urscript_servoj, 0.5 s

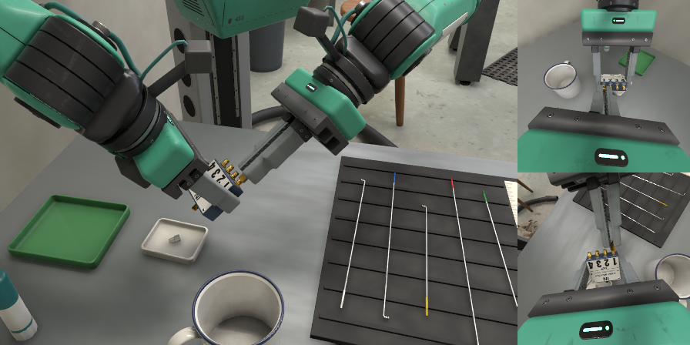R joints -38 109 28 103 -44 60 -72, 535 -397 110, 10 56 -82, 98 -17 0, 54. L joints 80 -11 -78 62 -75 50 132, 562 -362 134, -14 -81 -57, -95 27 -14, 5. Torso joints 569. Camera 881 -590 447, -62 46 -63, 61 80 -2
servoj([-0.6706, 1.8959, 0.4842, 1.7982, -0.7707, 1.0401, -1.2548]) # right
rq_move(130) # right
servoj([1.3921, -0.1967, -1.3651, 1.0884, -1.3018, 0.8659, 2.3013]) # left
rq_move(243) # left
set_torso([0.569])

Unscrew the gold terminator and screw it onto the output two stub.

servoj([-0.6707, 1.8949, 0.4845, 1.7980, -0.7698, 1.0404, -1.2554]) # right
rq_move(153) # right
servoj([1.4154, -0.1919, -1.4019, 1.0876, -1.2501, 0.8396, 2.8939]) # left
rq_move(213) # left
